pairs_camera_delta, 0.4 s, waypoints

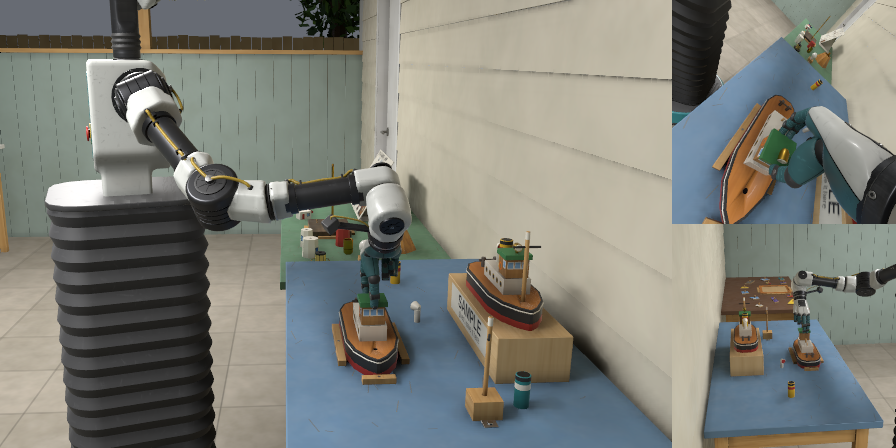R 71 141 1329, 0 97 24, -7 -24 97, 49, tips 15 16 124, 23 79 125, 7 79 125, -10 43 56, -22 42 51. Base. Camera 577, 1 -97 -24

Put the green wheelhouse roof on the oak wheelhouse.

position x=+0 y=+3 z=+0 rotation rx=+0.0 ry=+0.0 rz=+0.1 grip=+19 thumb thumb_x=+1 thumb_y=-14 thumb_z=+0 index index_x=+0 index_y=+13 index_z=+0 middle middle_x=+0 middle_y=+13 middle_z=+0 ring ring_x=+0 ring_y=-2 ring_z=+3 little little_x=+0 little_y=-2 little_z=+4 | base forward=+0 left=+0 turn_left=+0.0
